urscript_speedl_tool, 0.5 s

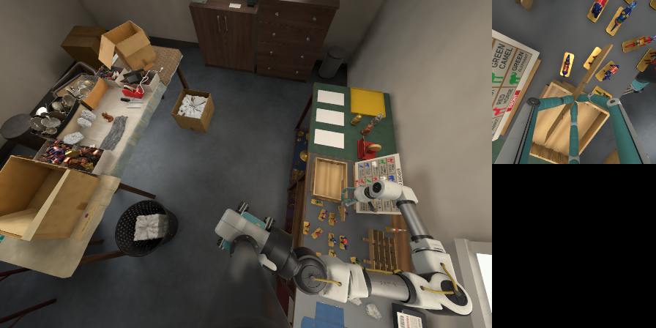R 583 1000 161, -6 100 1, -98 -6 20, 4, tips 0 -6 199, 8 5 199, -8 5 200. Base. Head 30 69. Camera 1134, -1 93 36, 100 1 0

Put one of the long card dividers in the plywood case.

speedl(in_tool([-0.226, 0.154, 0.038, -0.05, -0.01, -0.02]), a=5)
rq_move(254)
set_thumb([0.000, 0.000, 0.000])
set_index([0.000, 0.000, 0.000])
set_middle([0.000, 0.000, 0.000])
set_base([0.000, 0.000, 0.000])
set_head([0.00, 0.00])
